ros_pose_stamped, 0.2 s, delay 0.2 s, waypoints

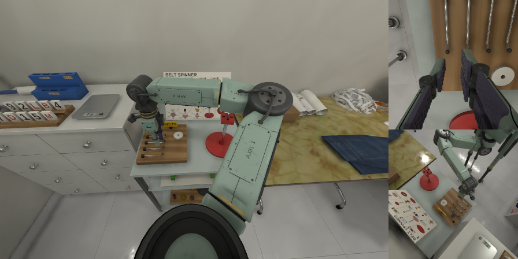R 621 141 139, 0 0 -100, 100 -3 0, 21. Base. Head -3 45. Camera 237 -4 586, 70 -4 -71, -5 -100 0
pose: {position: {x: 0.6212, y: 0.1410, z: 0.1391}, orientation: {x: 0.717, y: 0.697, z: -0.003, w: 0.000}}
gripper: {position: 0.0212}
base: {forward: 0.0000, left: 0.0000, turn_left: 0.000}
head: {pan: -0.050, tilt: 0.792}

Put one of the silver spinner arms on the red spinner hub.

pose: {position: {x: 0.6088, y: 0.1991, z: 0.0745}, orientation: {x: 0.707, y: 0.707, z: 0.002, w: 0.000}}
base: {forward: -0.0001, left: 0.0007, turn_left: 0.000}
head: {pan: -0.049, tilt: 0.792}
